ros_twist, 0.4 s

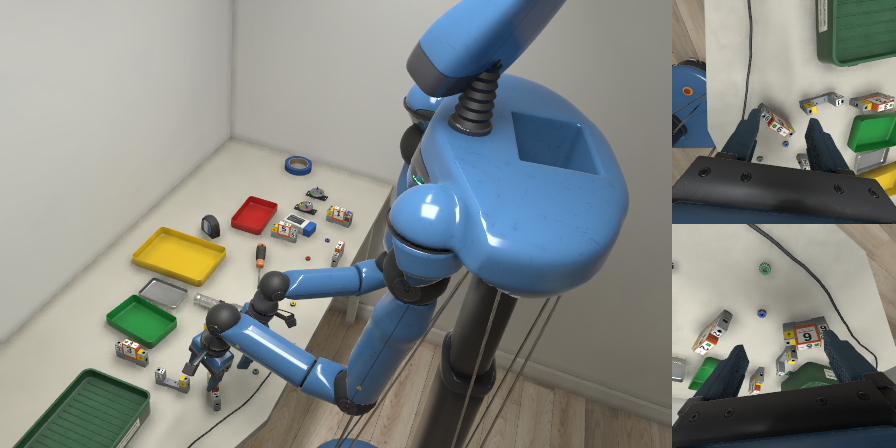R 439 -19 926, 32 16 -93, -47 88 -1, 94. L 491 107 957, 23 -5 -97, 84 -50 22, 57. Base. Camera 179 1002 2158, 5 -80 -60, -98 -15 12

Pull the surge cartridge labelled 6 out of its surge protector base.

right_twist: {linear: {x: 0.028, y: 0.076, z: -0.051}, angular: {x: 0.26, y: -0.47, z: 0.02}}
right_gripper: {position: 0.094}
left_twist: {linear: {x: -0.017, y: -0.089, z: -0.061}, angular: {x: -0.14, y: 0.70, z: -0.85}}
left_gripper: {position: 0.057}
cmd_vel: {linear: {x: 0.000, y: 0.000}, angular: {z: 0.000}}
